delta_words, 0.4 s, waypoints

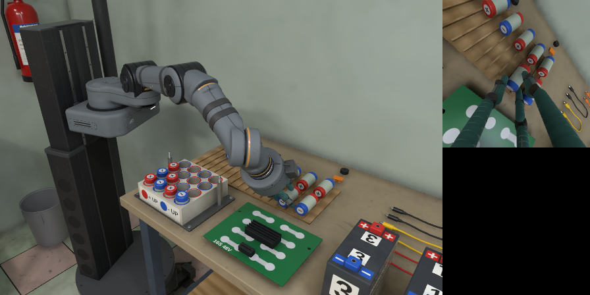R 171 533 738, 43 76 49, 50 -65 57, 39. Base. Camera 563, 0 46 89, 100 0 0

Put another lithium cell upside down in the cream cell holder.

R left 1 up 8 tipaway 0 close 11 B500500500
